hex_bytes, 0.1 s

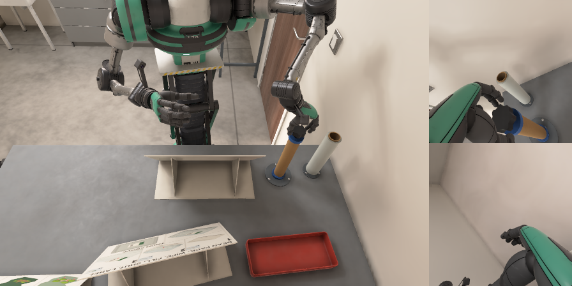R -47 498 511, 99 -11 -12, -15 -39 -91, 96, tips 15 -12 123, 21 106 124, 4 106 125, -13 107 122, -28 104 102. L 328 672 568, 0 100 0, -96 0 -27, 59, tips 15 -10 124, 24 -85 125, 6 -83 126, -10 -41 62, -21 -39 56. Base. Camera 987, 3 80 60, 100 -4 0

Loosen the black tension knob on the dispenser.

8008008008008008000008008008008008008008008008008008008008008008008058048067F480BAB9671800800800800800800800800800800800800800800800800800800
